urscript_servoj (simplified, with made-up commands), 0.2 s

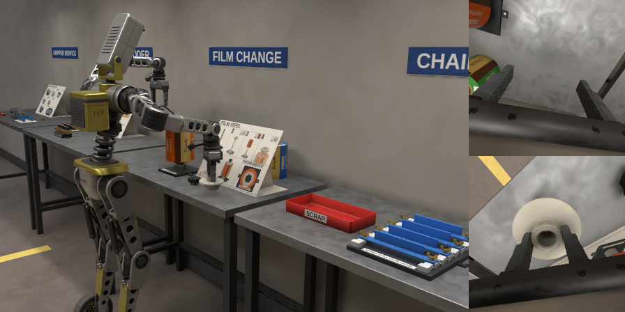R joints 103 114 -120 119 -103 77 -147, 229 -483 70, 0 0 -100, 43 90 0, 43. L joints 130 41 -113 104 -60 88 -122, 409 170 317, -1 0 -100, -3 100 0, 97. Torso joints 476. Base. Camera -1001 -1983 588, 66 72 -21, 74 -67 1
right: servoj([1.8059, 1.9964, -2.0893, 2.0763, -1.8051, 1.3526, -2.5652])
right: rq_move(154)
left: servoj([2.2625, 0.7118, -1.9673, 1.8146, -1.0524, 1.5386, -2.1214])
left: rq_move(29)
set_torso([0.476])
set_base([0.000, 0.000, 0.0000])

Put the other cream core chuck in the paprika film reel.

right: servoj([1.8453, 2.0068, -1.9783, 2.1544, -1.7528, 1.5025, -2.5180])
right: rq_move(178)
left: servoj([2.2623, 0.7127, -1.9676, 1.8154, -1.0531, 1.5378, -2.1216])
set_base([0.000, 0.000, 0.0003])
